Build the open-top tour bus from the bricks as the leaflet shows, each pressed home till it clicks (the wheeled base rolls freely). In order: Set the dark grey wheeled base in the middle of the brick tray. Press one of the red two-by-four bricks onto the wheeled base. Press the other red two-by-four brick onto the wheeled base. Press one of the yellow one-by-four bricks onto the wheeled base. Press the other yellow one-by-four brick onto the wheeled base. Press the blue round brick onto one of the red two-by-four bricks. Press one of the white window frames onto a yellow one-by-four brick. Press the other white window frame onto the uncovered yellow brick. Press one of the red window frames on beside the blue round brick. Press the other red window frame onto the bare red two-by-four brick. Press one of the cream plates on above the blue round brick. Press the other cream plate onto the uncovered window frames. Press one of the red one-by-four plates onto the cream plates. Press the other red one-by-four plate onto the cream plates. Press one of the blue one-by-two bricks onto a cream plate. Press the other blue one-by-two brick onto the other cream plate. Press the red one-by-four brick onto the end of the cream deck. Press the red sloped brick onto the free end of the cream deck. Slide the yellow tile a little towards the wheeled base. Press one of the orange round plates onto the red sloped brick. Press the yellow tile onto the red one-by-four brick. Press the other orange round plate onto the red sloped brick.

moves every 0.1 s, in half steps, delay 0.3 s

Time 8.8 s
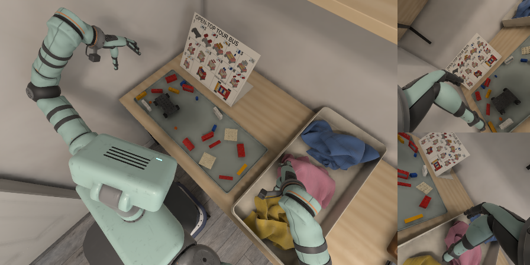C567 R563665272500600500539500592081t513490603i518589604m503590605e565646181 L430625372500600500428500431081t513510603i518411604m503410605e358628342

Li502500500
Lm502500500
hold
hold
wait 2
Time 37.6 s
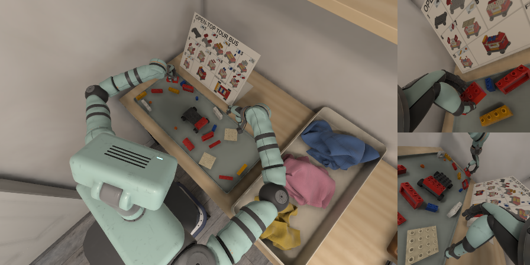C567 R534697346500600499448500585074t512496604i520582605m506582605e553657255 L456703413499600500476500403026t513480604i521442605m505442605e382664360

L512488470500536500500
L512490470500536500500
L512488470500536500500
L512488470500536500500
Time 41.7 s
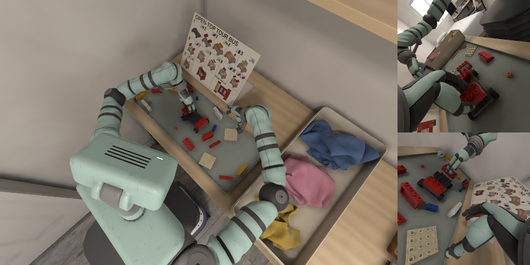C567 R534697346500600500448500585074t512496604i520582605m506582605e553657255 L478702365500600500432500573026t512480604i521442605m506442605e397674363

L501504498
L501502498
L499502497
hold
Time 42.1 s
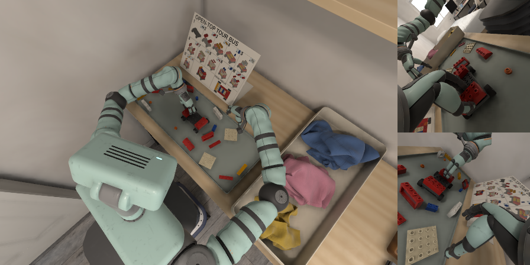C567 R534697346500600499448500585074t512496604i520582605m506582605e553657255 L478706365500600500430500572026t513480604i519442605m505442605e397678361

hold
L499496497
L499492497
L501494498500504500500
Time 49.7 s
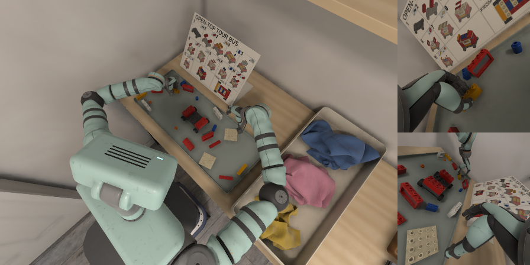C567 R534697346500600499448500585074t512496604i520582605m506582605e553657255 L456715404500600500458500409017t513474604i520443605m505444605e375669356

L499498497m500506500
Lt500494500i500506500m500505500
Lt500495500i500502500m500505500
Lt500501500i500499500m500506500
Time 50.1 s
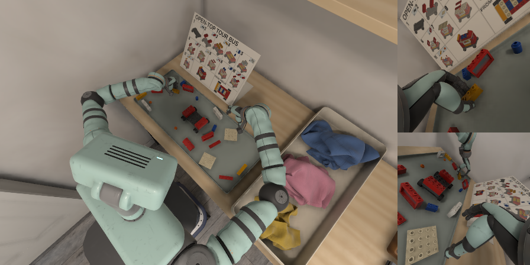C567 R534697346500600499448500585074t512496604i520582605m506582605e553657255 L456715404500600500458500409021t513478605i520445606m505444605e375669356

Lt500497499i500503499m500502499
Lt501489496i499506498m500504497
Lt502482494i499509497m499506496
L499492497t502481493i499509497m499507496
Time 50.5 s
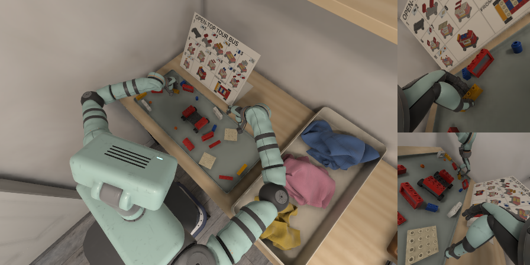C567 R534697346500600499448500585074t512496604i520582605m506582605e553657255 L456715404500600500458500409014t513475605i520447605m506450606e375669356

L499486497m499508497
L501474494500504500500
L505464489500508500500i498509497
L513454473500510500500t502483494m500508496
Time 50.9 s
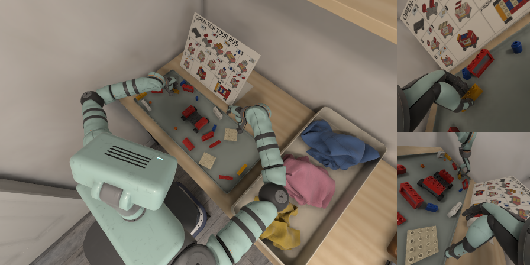C567 R534697346500600499448500585074t512496604i520582605m506582605e553657255 L455715404500600500458500409011t513472604i520449605m505450605e375669356

L521450455500512500500
L530452439500514500500e510490507
L536458426500516500500e520498509
L540466419500514500500
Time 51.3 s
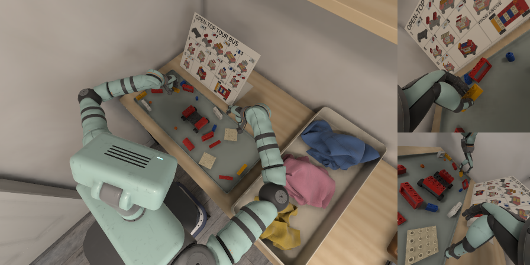C567 R534697346500600499448500585074t512496604i520582605m506582605e553657255 L458707400500600500452500412011t513472604i520449605m505450605e374665357

L541472416498514499500
L543478416498514499500
L543484416497514501500
L542488414499514502500
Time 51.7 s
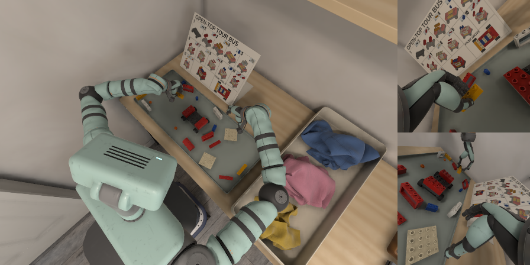C567 R534697346500600499448500585074t512496604i520582605m506582605e553657255 L465700386500600501444501417011t513472604i520449605m506450605e377662358

L542492414500514500500
L541498422498514499500
L536502433498514499500
L523510451498514499500
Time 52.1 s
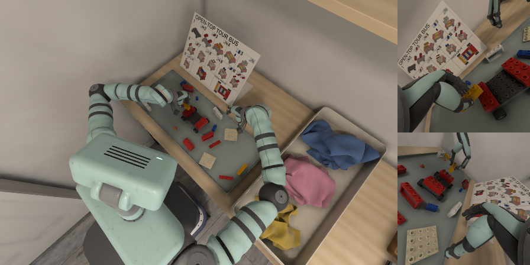C567 R534697346500600499448500585074t512496604i520582605m506582605e553657255 L475697366499600501435500424011t513472604i520449605m506450605e386664362

L512518468500510500500e520534496
L508512484500506500500
hold
L499498497
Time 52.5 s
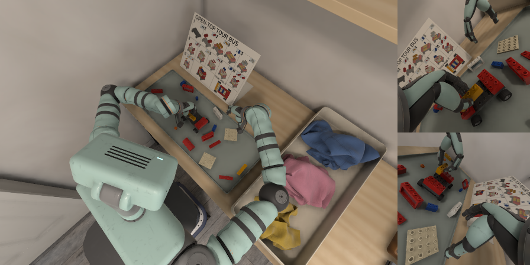C567 R534697346500600499448500585074t512496604i520582605m506582605e553657255 L481699353500600500427500431011t513472604i520449605m506450605e395668364

hold
hold
L501502498502504505500
L503508499506508511500
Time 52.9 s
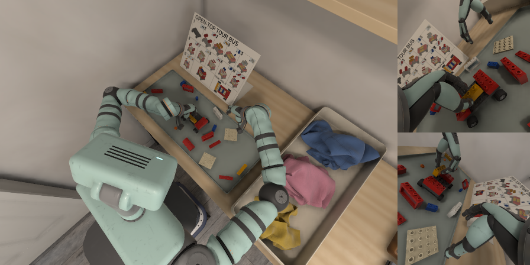C567 R534697346500600499448500585074t512496604i520582605m506582605e553657255 L482700352500600500426500433011t513472604i520449605m506450605e397671363

L501508498505506509500
L501502498
L502502496
L503504493
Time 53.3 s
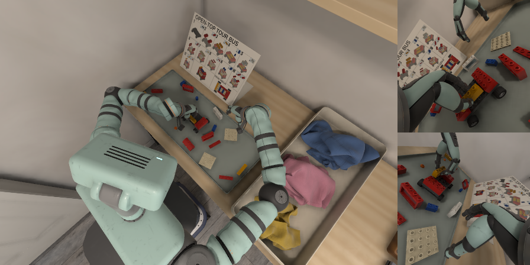C567 R534697346500600499448500585074t512496604i520582605m506582605e553657255 L482702352495600502424497435011t513472604i520449605m506450605e398671364

L502504492
L500504496
L498506499495500496500
L497508503489500490500
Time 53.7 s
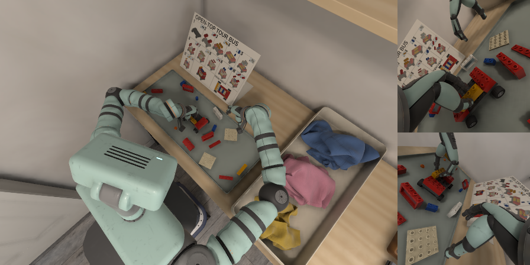C567 R534697346500600499448500585074t512496604i520582605m506582605e553657255 L483703352494600503424497436011t513472604i520449605m506450605e399673363

L495510502491500491500
L498512499495500496500
L501508498
hold
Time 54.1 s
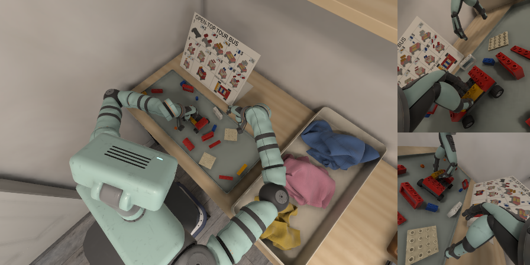C567 R534697346500600500448500585074t512496604i520582605m506582605e553657255 L482706352498600498423497436011t513472604i520449605m506450605e396674362

hold
hold
hold
L499506497
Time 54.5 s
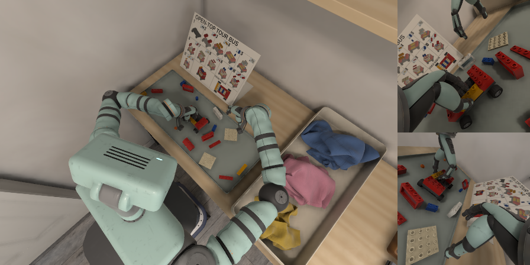C567 R534697346500600500448500585074t512496604i520582605m506582605e553657255 L482707352500600496423497436010t513472604i520449605m506450605e394676361

L499512497
L499514497
L499514497
hold
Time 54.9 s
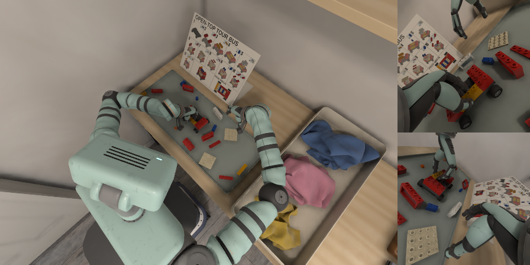C567 R534697346500600500448500585074t512496604i520582605m506582605e553657255 L482707352500600496423497436010t513472604i520449605m506450605e394676361

hold
L499508497t501487496i499506498m499506498
L499502497t500496499i500502500m500502500
L499500497t500501500i500499500m500499500
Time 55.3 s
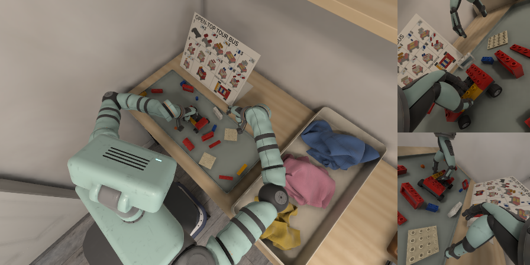C567 R534697346500600500448500585074t512496604i520582605m506582605e553657255 L482708352500600497423498436010t513472604i520449605m506450604e394677361

L499498497t500501500i500499500m500499500
L497496497t500501500i500498500m500498500
L497494497t500502500i500497500m500497500
L499494497t500503500i500497500m500497500
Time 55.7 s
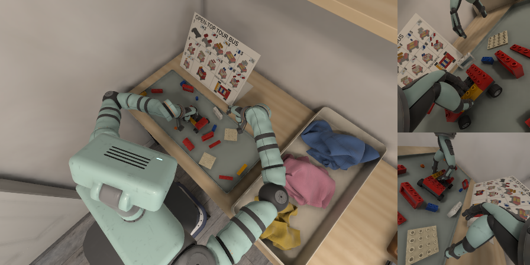C567 R534697346500600499448500585074t512496604i520582605m506582605e553657255 L482708352500600496423497436013t513474604i520448605m505449604e394676361

L501492498t500502500
L501488498m500498500
L499482497t500501500i500499500
L488470503501490498500
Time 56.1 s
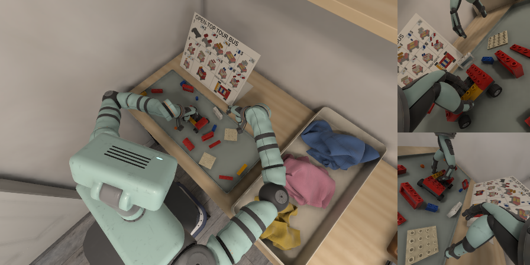C567 R534697346500600500448500585074t512496604i520582605m506582605e553657255 L482708352499600496423497436019t512477604i520445605m505446605e394676361

L475460511503478497500i500499500m500499501
L460460519503470497500
L448466527503466497500
L441472532505464498500
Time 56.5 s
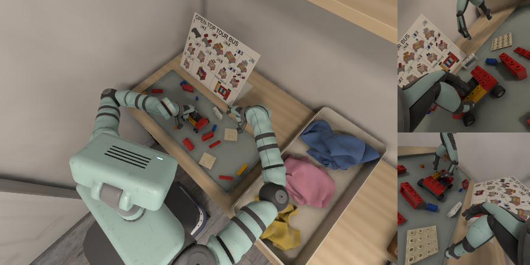C567 R534697346500600499448500585074t512496604i520582605m506582605e553657255 L481704353500600496425498433021t512477604i520444605m505444605e393673362

L438478535505464498500
L436486534504464500500e457458484
L436488534504464500500
L438490535506464501500
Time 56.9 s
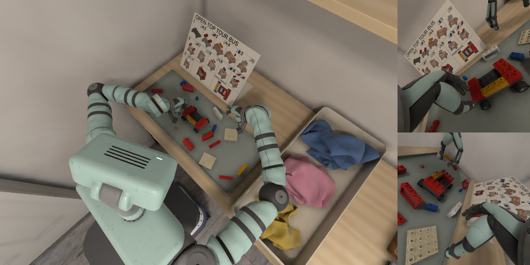C567 R534697346500600500448500585074t512496604i520582605m506582605e553657255 L469697360503600501447502415022t512478604i520443605m506443606e385662362

L436492534506462501500
L436494534506462501500
L438496535506464501500
L437498537506464501500
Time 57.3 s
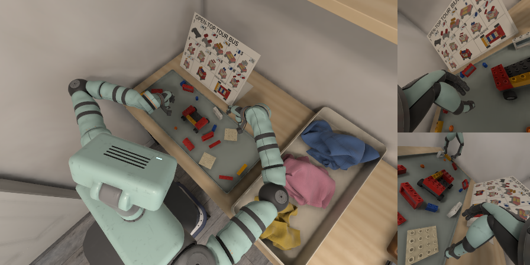C567 R534697346500600499448500585074t512496604i520582605m506582605e553657255 L457695367504600504469505405022t512478604i520443605m505443606e374650358

L435500536506464501500
L434502533505464503500
L436502534504464502500
L436504534504462502500
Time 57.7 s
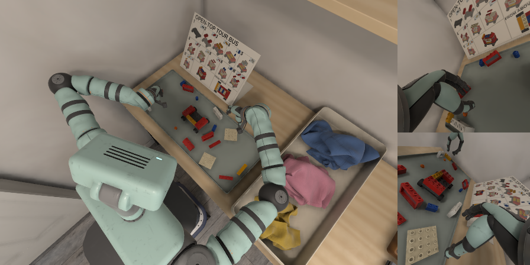C567 R534697346500600499448500585074t512496604i520582605m506582605e553657255 L441695377502599510500510401022t512478604i520443605m505443606e369634352

L436508534505462503500
L436512534505464503500
L438516533505464504500
L441522532505464504500
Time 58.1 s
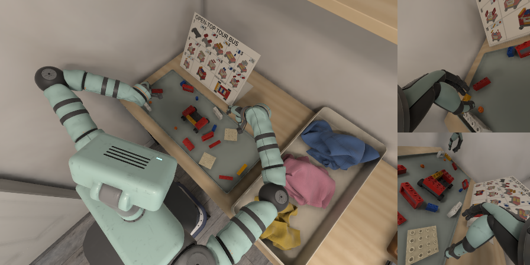C567 R534697346500600500448500585074t512496604i520582605m506582605e553657255 L429696384498599513525513404022t512478604i520443605m505443606e370621347

L445530529505464504500
L460532519505468504500
L478532510505474504500
L489520504503486503500
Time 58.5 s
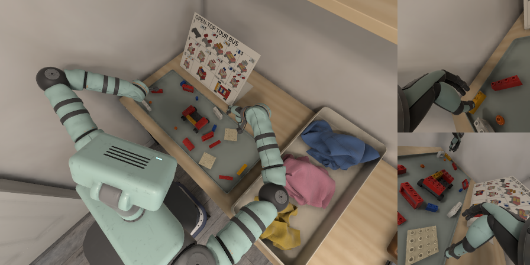C567 R534697346500600500448500585074t512496604i520582605m506582605e553657255 L414702394491599515553517417022t512478604i520443605m505443606e370622348

hold
hold
hold
L502512496
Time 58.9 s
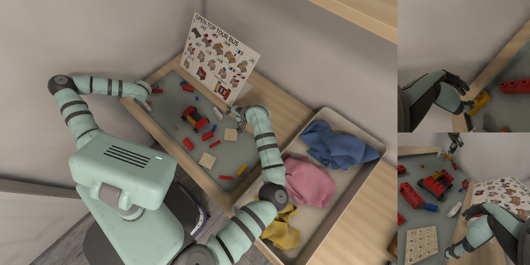C567 R534697346500600499448500585074t512496604i520582605m506582605e553657255 L410708396487598515565520426022t512478604i520443605m505443606e367636351

L502528496
L499528497
L499518497501500498500
L499508497
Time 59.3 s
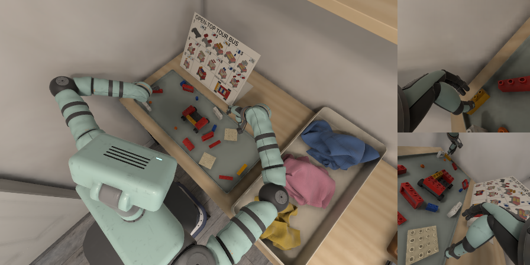C567 R534697346500600500448500585074t512496604i520582605m506582605e553657255 L410710396486598515564520426022t512478604i520443605m505443606e367638352

hold
hold
hold
L499498497t500495500i500505500m500506500
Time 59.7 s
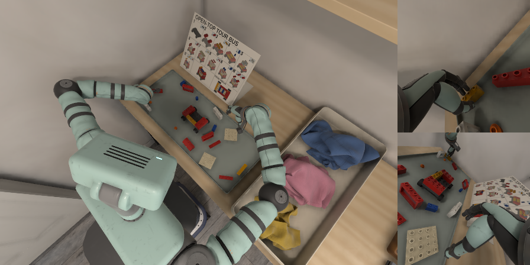C567 R534697346500600499448500585074t512496604i520582605m506582605e553657255 L410715396487598515565520426022t512478604i520443605m505443606e366644352

hold
L499498497i500505500m500506500
Lt500496500i500505500
Lt500499500i500501500m500502499
Lt501493498i499503499m500505498
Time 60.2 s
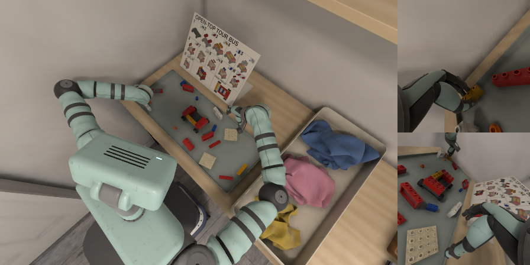C567 R534697346500600499448500585074t512496604i520582605m506582605e553657255 L410715396487598515565520426014t512474604i520447605m506448606e366644352

L501492498t502486495i499506497m499507496
L501484498t502482494i498508497m499509496
L502472496500506500500
L506460492500514500500i499508497m500509496
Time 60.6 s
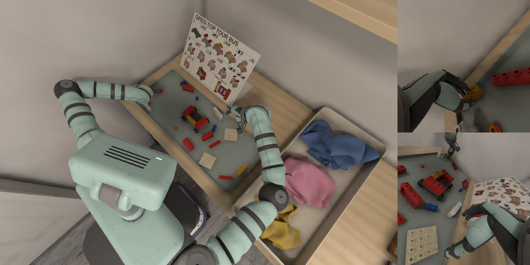C567 R534697346500600499448500585074t512496604i520582605m506582605e553657255 L410715396487598515565520426012t513473605i520449605m506449606e366644352

L525452485502524501500
L544450476502532501500
L558458470500536500500
L568464467500538500500
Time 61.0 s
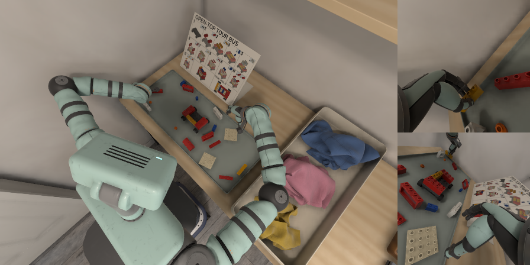C567 R534697346500600499448500585074t512496604i520582605m506582605e553657255 L411709395488598516559520422011t513472604i520449605m506450605e366637351

L571472467500538500500
L571476467498538499500
L571480465498536499500
L574482464501536498500
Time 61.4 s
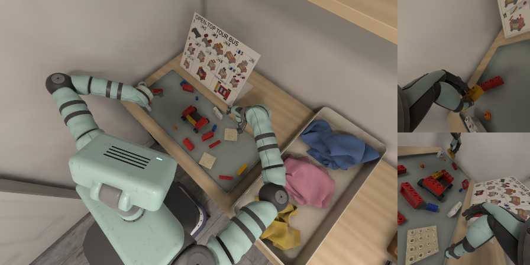C567 R534697346500600499448500585074t512496604i520582605m506582605e553657255 L425701389492598519535521409011t513473604i520450605m506450605e368633351

L574484464501538498500
L573486466500538500500
L573490466500536500500
L574490464501536498500
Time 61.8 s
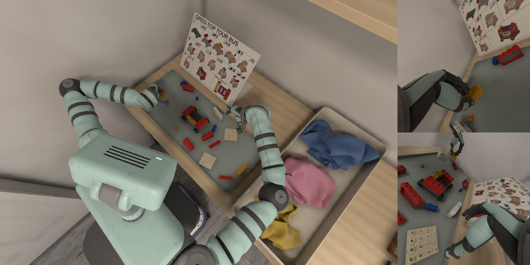C567 R534697346500600499448500585074t512496604i520582605m506582605e553657255 L441697382498598520508520402011t513473604i520450605m506450605e369645355

L574490464501538498500
L574492464500538500500
L574494464498536499500
L574496464499536497500
